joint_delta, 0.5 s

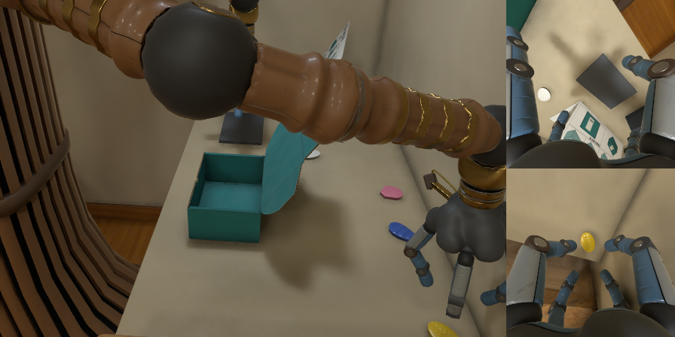R joints 42 83 -107 67 87 -67 52, 836 -372 124, 10 0 -100, 90 -43 8, 72, tips 0 -48 179, 49 0 179, -1 43 179, -48 0 179. L joints 73 88 -118 137 67 -73 68, 433 309 148, 0 0 -100, -100 1 0, 152, tips 0 87 179, 140 0 163, 0 -85 179, -147 0 157. Torso joints 407. Base. Camera 506 -939 689, -2 85 -53, 100 5 3

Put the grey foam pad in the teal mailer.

R496498499491495504501509t500500500i500500500m501508500r500500500 L499499500497501500499501t500500500i506500495m500498500r500500501 B500500500
